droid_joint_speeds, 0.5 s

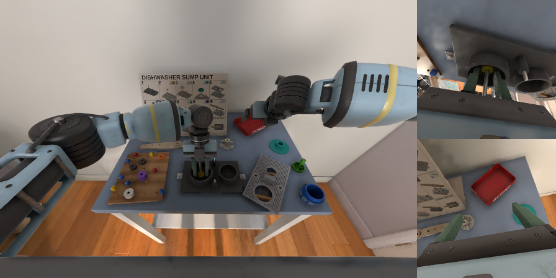R joints 130 41 -110 107 -118 64 -105, 608 -195 157, 62 0 -79, 0 -100 0, 110. L joints 106 12 -95 77 108 -93 65, 446 28 34, -44 0 -90, 1 -100 0, 33. Torso joints 436. Base. Head 0 46. Camera 178 0 488, 69 0 -72, 0 -100 0

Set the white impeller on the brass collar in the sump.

[-0.20, -0.36, -0.01, -0.13, -0.19, 0.04, 0.33, 0.69, 0.32, 0.15, 0.14, 0.22, 0.16, -0.20, 0.09, 0.65, 0.001, 0.000, 0.000, 0.000, 0.00, 0.00]
